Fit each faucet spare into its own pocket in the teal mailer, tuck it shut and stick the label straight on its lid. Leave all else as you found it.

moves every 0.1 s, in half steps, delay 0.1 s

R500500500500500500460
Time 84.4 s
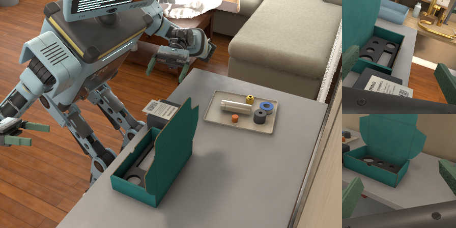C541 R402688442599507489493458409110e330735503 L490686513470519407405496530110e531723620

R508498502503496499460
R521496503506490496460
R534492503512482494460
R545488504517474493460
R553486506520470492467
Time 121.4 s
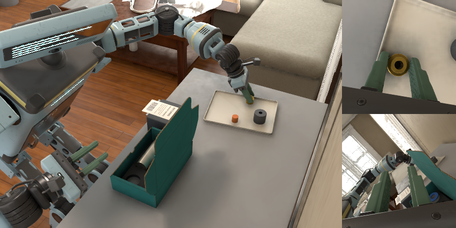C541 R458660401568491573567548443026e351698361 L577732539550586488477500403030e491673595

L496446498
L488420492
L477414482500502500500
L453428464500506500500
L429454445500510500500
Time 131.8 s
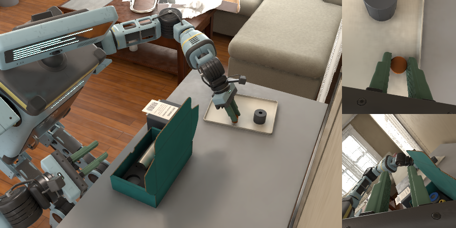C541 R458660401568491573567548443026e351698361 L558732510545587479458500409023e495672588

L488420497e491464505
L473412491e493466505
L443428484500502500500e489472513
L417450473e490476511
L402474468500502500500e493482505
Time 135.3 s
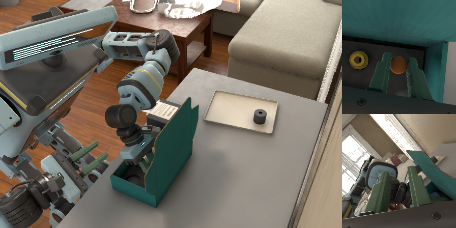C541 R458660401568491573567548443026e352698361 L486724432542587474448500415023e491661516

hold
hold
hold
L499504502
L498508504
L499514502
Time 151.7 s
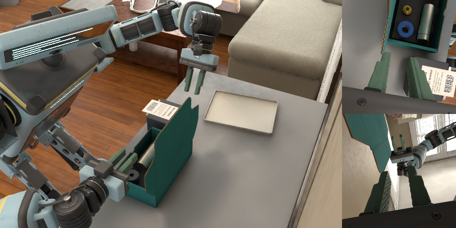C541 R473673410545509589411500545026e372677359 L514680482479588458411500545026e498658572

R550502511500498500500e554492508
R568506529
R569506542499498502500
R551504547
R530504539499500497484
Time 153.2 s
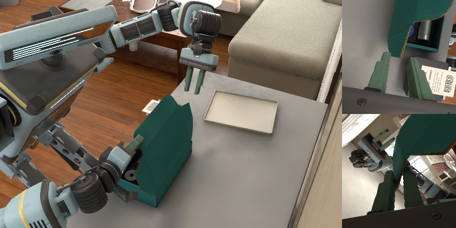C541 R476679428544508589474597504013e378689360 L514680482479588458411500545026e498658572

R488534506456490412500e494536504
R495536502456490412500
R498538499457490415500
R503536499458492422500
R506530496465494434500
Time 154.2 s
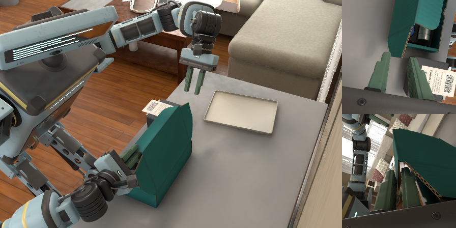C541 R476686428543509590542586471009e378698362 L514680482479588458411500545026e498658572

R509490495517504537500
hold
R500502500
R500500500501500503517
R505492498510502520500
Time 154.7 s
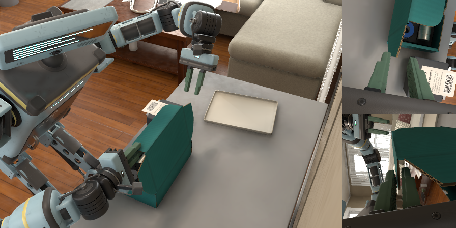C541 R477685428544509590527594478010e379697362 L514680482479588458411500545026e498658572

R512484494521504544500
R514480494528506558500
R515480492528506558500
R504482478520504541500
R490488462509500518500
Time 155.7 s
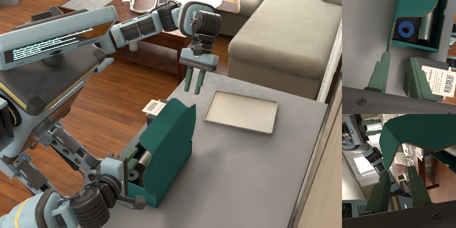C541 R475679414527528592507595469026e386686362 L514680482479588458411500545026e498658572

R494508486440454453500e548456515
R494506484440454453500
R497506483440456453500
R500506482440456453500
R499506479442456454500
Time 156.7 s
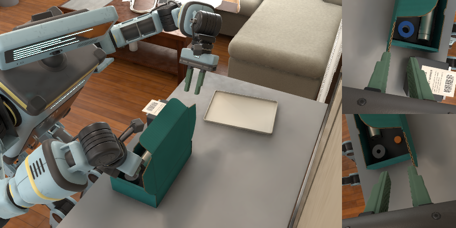C541 R474681405519587545588505453026e398671367 L514680482479588458411500545026e498658572

R501500498
hold
hold
R513512504499500497500 L505514489499498497500
R530526508496498494500e509502504 L512528479498496495500
R536542513496498494500e515514505 L511542472498496495500
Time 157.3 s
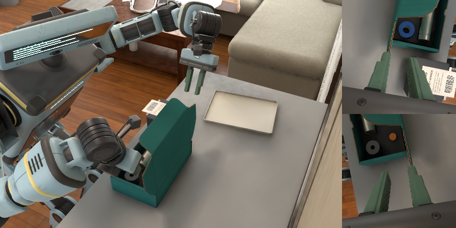C541 R476683405522588541590498456026e398670367 L515682481480588457410501544026e498659571

R533546518498500495500e515520505 L504546473
R522544519e512520503 L498542477498498499500
R513530515499504497484e500512500 L495528482498496499485
R505520507501522498500 L497518492500478500500
R502504501503542499500 L499504497498458499500
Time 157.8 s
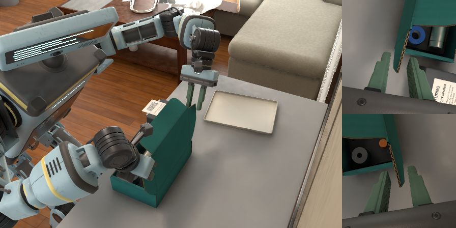C541 R483693409525588539589495454014e400674367 L515692475484588456409503540016e499662570

R494502504503562499500 L494500504497438501500
R488500506503574499500 L488498506497426501500
R483500512504578500500 L482500505497422501500e485466522
R483500516504578500497 L479500503498420504497
R486500520504580500508 L476500499498420504508
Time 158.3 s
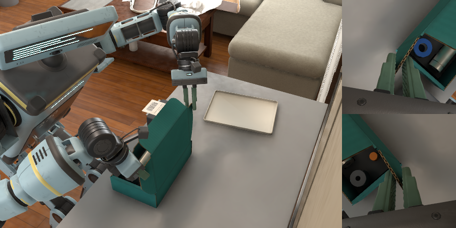C541 R480694411545587519546496411012e392672364 L513693476512587453402503480012e496656577

R488500521504580500500 L475500497499420502500
R492500521504576500500e532470517 L477500493497424501500e502476459
R495498515502548501500 L486498493497452501500e505492467
R499498506
hold
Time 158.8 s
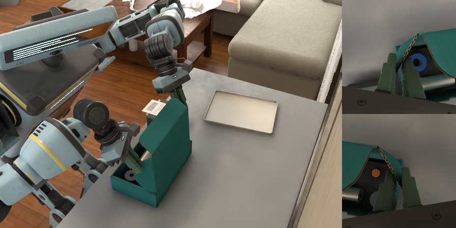C541 R478694415549587494490499401010e397667367 L507693475535587465429501430011e496651570

R500500500500502500500 L500500500500498500500
R498500508500526500500 L494500495500474500500e507504472
R498500521503560499500 L484500488500438500500e517518428
R499498526503574499500 L481498484499426502500e514514411
R499498520501560498500 L486498487499440502500
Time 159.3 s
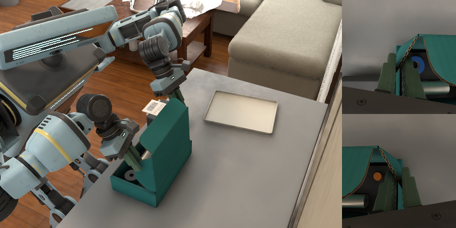C541 R478694418546587481462500407010e405663372 L505693473543587477452500412010e498653559

R500498509500522500500 L494498495500478500500
R498500495499466502500 L503498504500532500500e507524532
R499500484499426502508 L510500511500574500508
R501500480497412501500 L515502514501588498500
R501500480498412499512 L514500511501588498508
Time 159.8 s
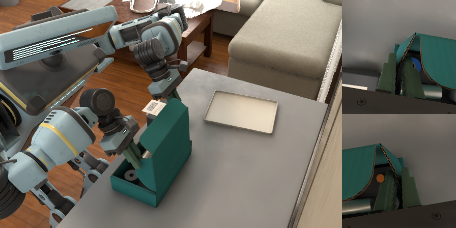C541 R478694418547587485471499404010e402665370 L505693473540587473444500417014e499657563

R493488479498414499500 L512488517503586499500
R480472477496414498500e451512478 L507472528503586499500
R480464473497416496500e459504484 L508466533499586497500
R498474459503422488500e478528490 L529478527488580497500e495544533
R519488447511428483500e500556496 L550488520479572498500e504570511
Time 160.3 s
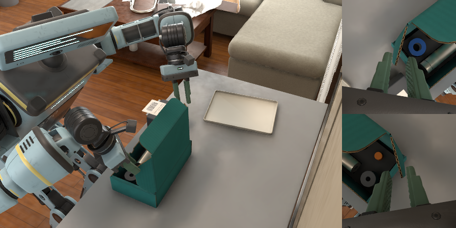C541 R475688411544586525554496416022e388672362 L509687480507586450401503490022e497667580

R530506448514434485508e526566506 L557506510478566500508e511578487
R541512471513444486500 L550512489479556501500
R541524493511458490520 L532524475485542504520
R527530509509472491500 L510530474488528503500
R512530512507484495500 L498532481493516501500
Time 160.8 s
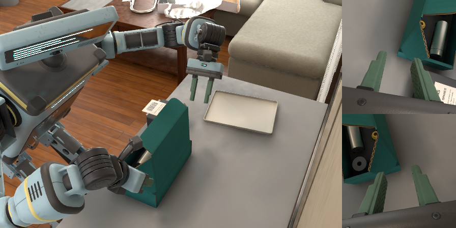C541 R484690402534576556588496453048e396684366 L521689478477576439408503538049e500681573

R503518508 L495516491497506501500
hold
hold
hold
R496500518499498497500 L486502489499502497500
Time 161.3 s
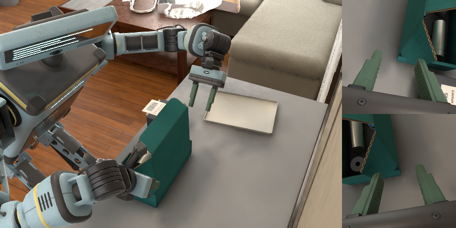C541 R484694404532574559590495457048e397686366 L520693477474574438410503543049e500683572

R492502536498498495500 L471502477497506496500
R493504541 L463502471
R500504542498500499500 L465504472
R507508546 L470508466
R513512546 L474512461
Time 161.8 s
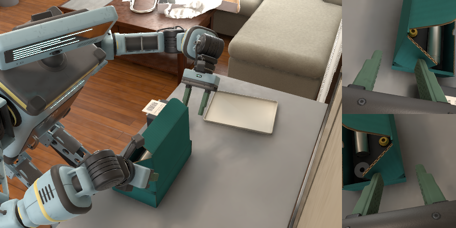C541 R483694412534574558590492457048e396687366 L513693471473574438411506545049e501683570

R514516540 L476516462501500498500
R510514534501500498488 L477516469499500497487
R505512527499500497500 L480514481
R499512520498500495483 L488510492497498496483
R494510513494500486500 L491508500492498485500
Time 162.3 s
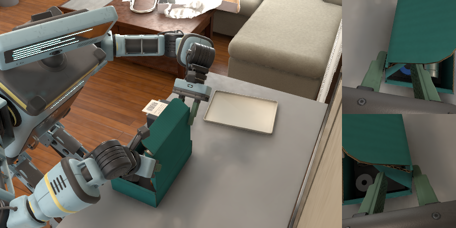C541 R485697422535574558590491458030e400689368 L507697463474574438411507546030e501685566

R488510507487500476500 L488506506486500473500
R480510510485500471500 L482508509484500468500
R474514512485500466500 L476510513483500467500
R472518513482500464500 L473514514482500464500
R472520513482500464500 L472518516483500463500
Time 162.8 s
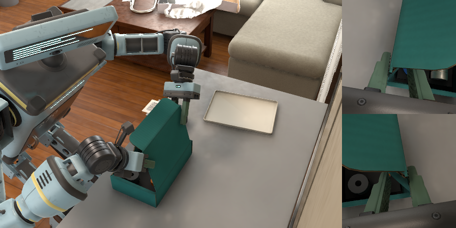C541 R482699425550570551585468459026e391692364 L502699465491571430415532543026e499688575

R472524513482500464500 L473520514482500464500
R474524512483500465500 L474522512482500464500e480514546
R477524511484500468500 L480522510484500468500
R479518507489500472512 L483518507486500473500
R471502495494500484500 L491510505492500485500
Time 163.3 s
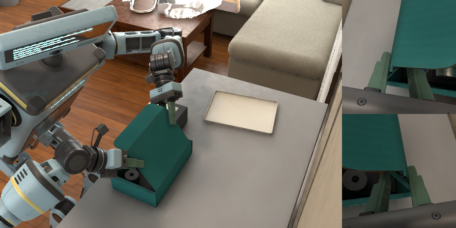C541 R474705428573556539568434468026e374697361 L495705469513556418433566534026e494693589

R461480484497500496500
R456454476501500512500
R455438474504502524500e483448489
R467430482508506539500e525444494
R485430499509506551500e576448503
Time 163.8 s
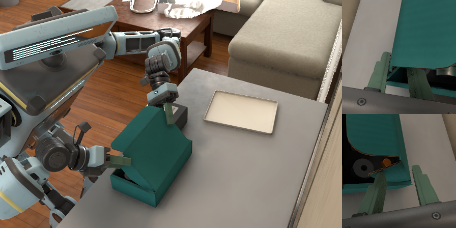C541 R463696423569561538572439467038e369687359 L494705469516554417436569533026e493694590

R506448538508506548500e612454516
R522472573505504540522e626460530 L500502500
R532490591503504530500
R534498594503504521500
R536502595503502517500
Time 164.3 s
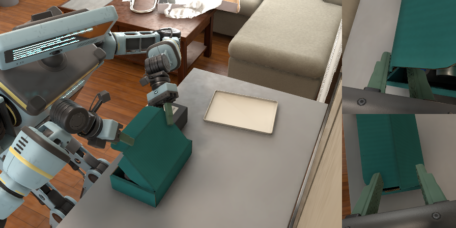C541 R466686436545580540587470461056e394679365 L494705469516554417436569533026e493694590

R536504595503502517500
R534504590503502517500
R531502584503502517500
R524500565503502512500
R517502544501502507500e531482533
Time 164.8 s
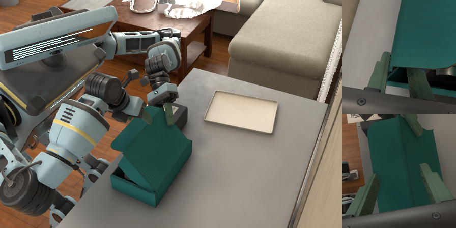C541 R476687462531586541590487458060e421673383 L494705469516554417436569533026e493694589

R509500522e515492516
R503500508502500501500e503496504
R500500500e497502496
hold
R500504500
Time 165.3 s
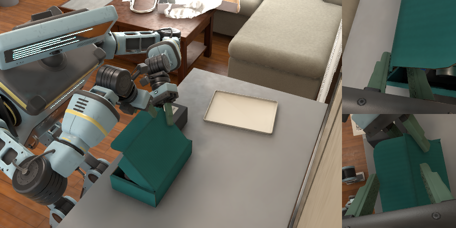C541 R478687467529586541590490458060e423671385 L494705469516554417436569533026e493694590

R500526504500502500500
R499546506500504500500 L500500500498500499518
R498538504
R496522503 L501498503
R496514503 L510496516
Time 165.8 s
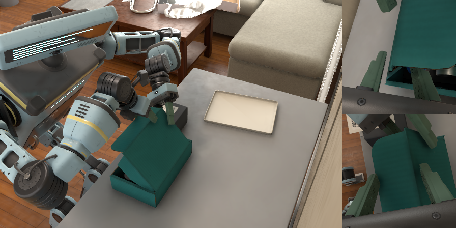C541 R477694468530586541589490456060e423676384 L494706470516553417436570533044e493694590

R495514502 L525494532501500503488
R495518502 L548498534507498512500
R495520502 L566502521513498524500
R495520502499500497500 L573510491517500537500
R495520502496500494500 L571516463523500549500
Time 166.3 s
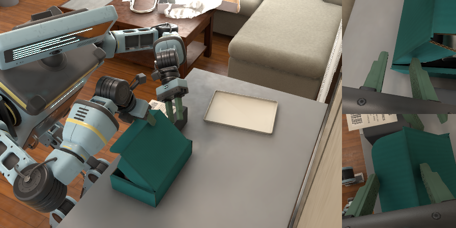C541 R476697468530586541589489456060e422677384 L503705476511559420430562535032e491691594

R495520502494500490500 L560526445527500555500
R492520503493500488500 L545536435528500553500e539496374
R492522503492500485500 L524546427525500550500e528500374
R492522503493500483500 L503552424522500546500e516504379
R492522503491500482500 L491554431519498538500e506510396
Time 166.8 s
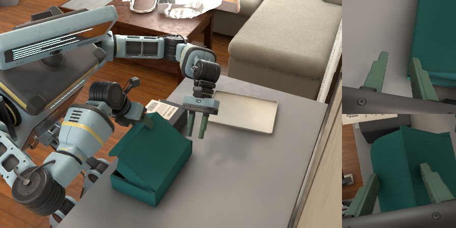C541 R474703469541584536587476457060e421679382 L517715459475574437411508546032e501691559

R492522503491500482500 L485546444516498528500
R497522501489500481500 L479536465508498515500
R504520497489500481500 L476526482
R509518495492500485500 L485514495502500501500
R514516494494500488500
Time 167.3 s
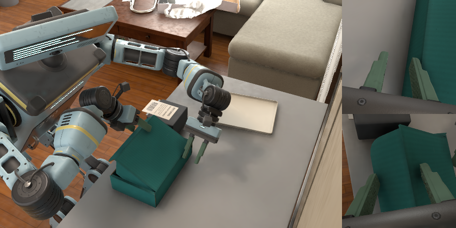C541 R473708469555579529581458460060e420682381 L512724448462574444411488545031e501694548

R518516491499500497500 L498504499500500500500
R520516490504500506500
R523512489510500520500
R524508487516500532500
R520504490517500537500
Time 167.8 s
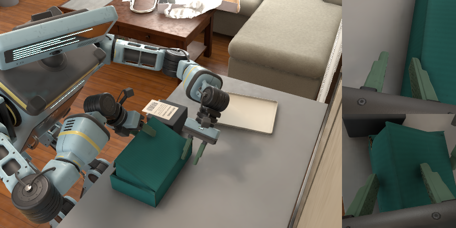C541 R478712467549581532584465459061e420684381 L512724448462574444411488545032e501694548

R517504493517500537500e509500509
R509502495513500524500
hold
hold
hold
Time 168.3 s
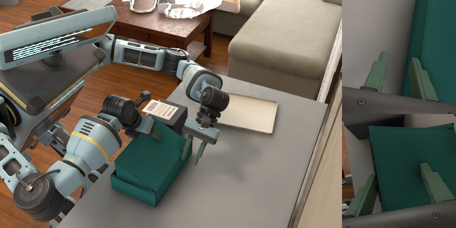C541 R480711466532586541589487457061e420684382 L512724448462574444411488545031e501694548

R505508498499502502500
R504514500496502498500
R504522502496502494500
R500526504495502491500
R495526506496502494510
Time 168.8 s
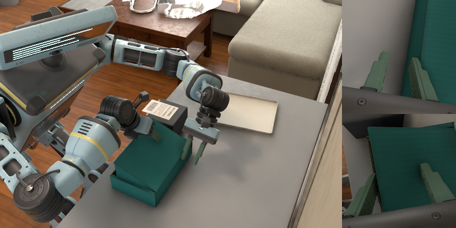C541 R479714467537585537588481456061e420685382 L512724448462574444411488545031e501694548

R489520508501500503500
R486514511507500512500 L499500502
R487512509507500512500 L509486513
R489512508 L520468527
R496512505 L528448547497500496500
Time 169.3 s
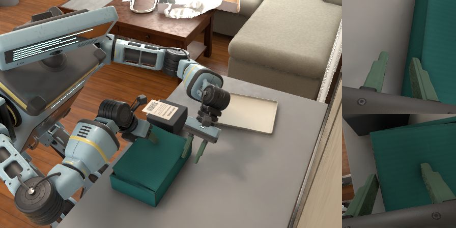C541 R477717468534586539588485455071e420687382 L514721451462574444411488545032e501693550

R498512504 L525442563495500493500
R498512504 L505450578489502486500
R498510504 L479468585484502479500
R498510504 L464480589479502474500
R498510504 L456484587477504473500
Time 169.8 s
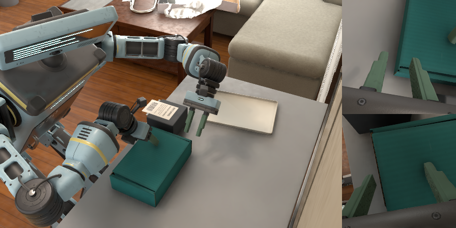C541 R477720468534586539588485455071e420689382 L513710471473572436411507546032e499691575

R499510502 L452486586479504474500
R499510502 L450486585480504473500
R498508504 L450486585478504472500
R498508504 L450486585477504473500
R499508502 L450486585477504473500
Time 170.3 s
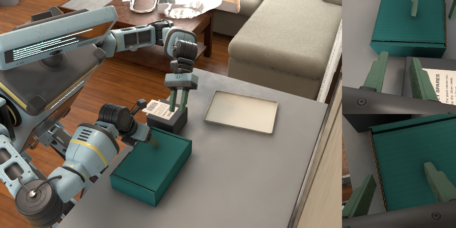C541 R477721468534586539588485455071e419689382 L501707492487563424418536544032e486691602

R499510502 L450488585478504472500
R499512502 L446496579477506473500
R498514504 L442506570479506474500e378424574
L443518559481504475500
L459518538485502481500
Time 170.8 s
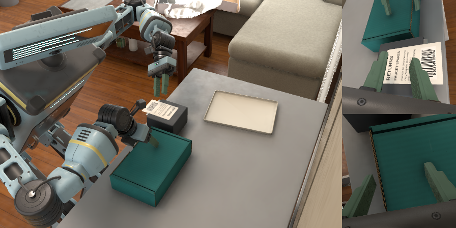C541 R477721468535585539588484455072e419690381 L484706515499547412434566535032e450672632

L483512516493502492500
hold
hold
hold
hold
hold
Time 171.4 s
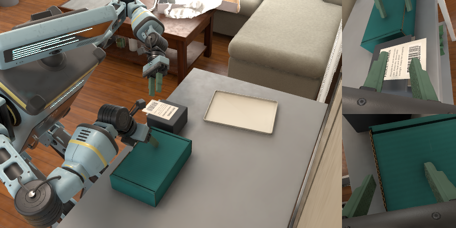C541 R477721468536585539588484455071e419690381 L482708517500544410436570534032e446670633

L503502499
hold
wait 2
R502514501 B499500500
R505514498 B497500500
R511514496 B493500500
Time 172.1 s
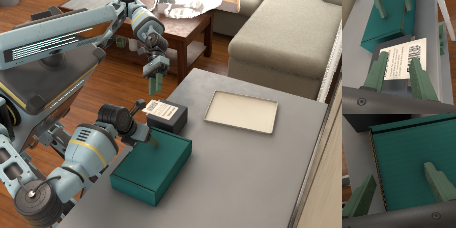C541 R477721468535585539588484455071e419690381 L482708517500544410436569534032e446671633

R517514493 B490500500
R520514492 B488500500
R522514491 B487500500
R523514489 B486500500
R523514489 B486500500
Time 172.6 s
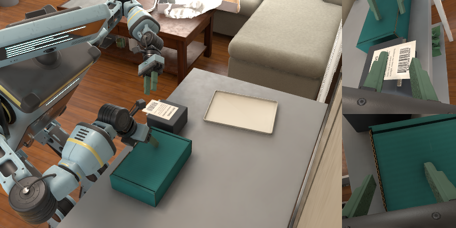C541 R477721468535585539588484456071e415690384 L477708519500544410436569534032e441671635

R522514491 B487500500
R520514492 B488500500
R514514494 B490500500
R509514495 B493500500
R503514499 B496500500
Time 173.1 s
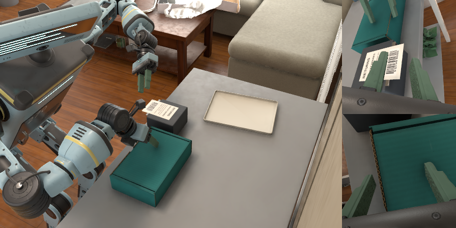C541 R476721468536585539588483456072e409690388 L470708522500544410436569534032e434671639

hold
hold
R496514503
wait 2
R500500500500500500500 L515510496495500496500
R500502500 L529518492492500489500
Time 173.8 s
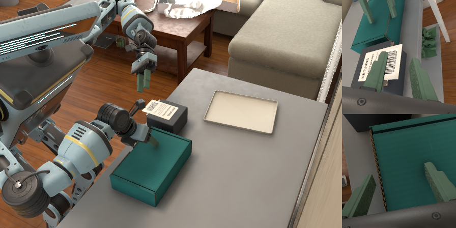C541 R477721468536585539588483456072e408690388 L471708522501544410437570533032e435671639

R502508501502500505500 L527520491490500489500
R499512502502500510500 L516516490492500489500
R499514502 L507510495
hold
hold
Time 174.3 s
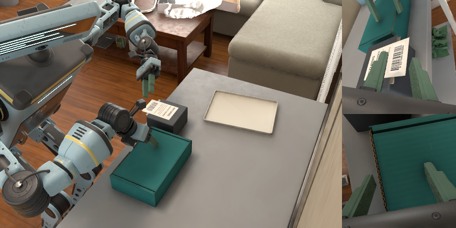C541 R477721468535585539588484456071e409690389 L475712520504538407443577529032e438674638

R499496502 L507508490
R501480498 L512518479
R504464487502498505500 L511522472
R504460473503498504460 L502520472
R507468459503500504460 L493516472
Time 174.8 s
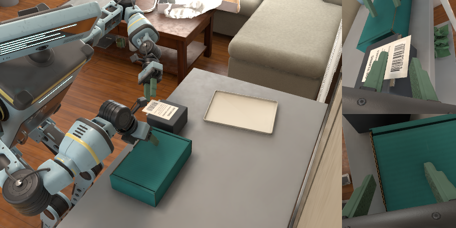C541 R477716466532586539589486456069e409687388 L477715516504538407443577529032e445677635

R506480450502500505460 L492512476500500500468
R510484447502500505460 L498498486
R510484447500500504467 L503484493
R508484446501500503500 L506482496
R508484446503500504500 L504492497
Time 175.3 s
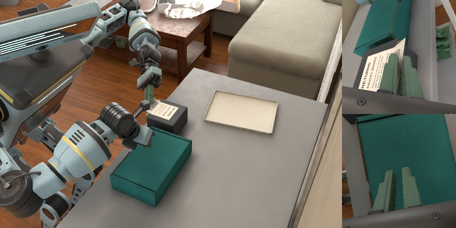C541 R479711454529587540589490456004e405685385 L477715512504537407443577528003e448679633

R510484447502502505500
R510484447500500504500 L500496500
R508484446500500504500 L504480497
R507484448 L507460495
R508486455501500503500 L514442494
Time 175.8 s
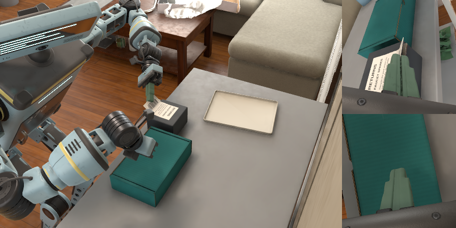C541 R482706438526587542589495456000e402683382 L478711511504538407442577529000e448678633

R506490465501500503500 L520432487
R504494482501500503500 L528430474
L533436456
R501502498 L520462432
L503492411e581526433
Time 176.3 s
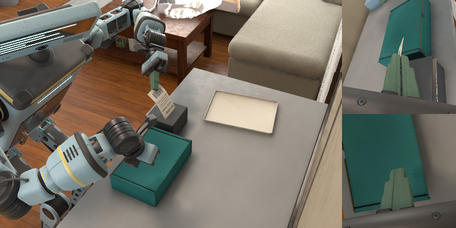C541 R483705432524587542590497456000e402682382 L484694503503538407443577529000e460682625

L494508402500498500500
L492508401
L492510403
L491510404
L492512403
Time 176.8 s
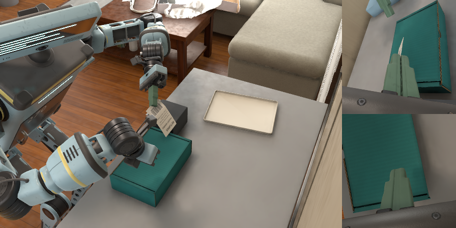C541 R483705432524587542590497456000e402682382 L482695480503538407442576529000e476687607

L493510403
L493510408500498500500
L494508417e525516412
L494508435e515508432
L497504456
